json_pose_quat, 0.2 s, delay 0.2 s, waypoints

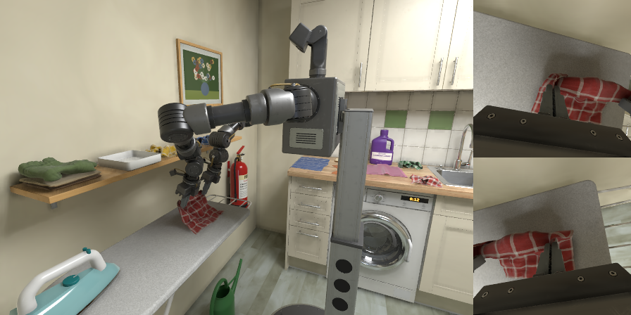R 552 89 994, 38 8 -92, 5 -100 -7, 2. L 550 255 994, 38 -7 -92, -1 -100 7, 2. Base. Camera -136 1072 1451, 44 -87 -23, -89 -45 -1
{"right": {"position": [0.552, 0.089, 0.994], "rotation": [0.038, -0.980, -0.017, -0.197], "gripper": 0.002}, "left": {"position": [0.550, 0.255, 0.994], "rotation": [0.034, 0.980, -0.001, 0.196], "gripper": 0.002}, "base": [0.000, 0.000, 0.000]}

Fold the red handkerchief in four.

{"right": {"position": [0.579, 0.087, 0.974], "rotation": [0.034, -0.972, -0.016, -0.233], "gripper": 0.000}, "left": {"position": [0.576, 0.257, 0.972], "rotation": [0.033, 0.972, 0.000, 0.233], "gripper": 0.000}}
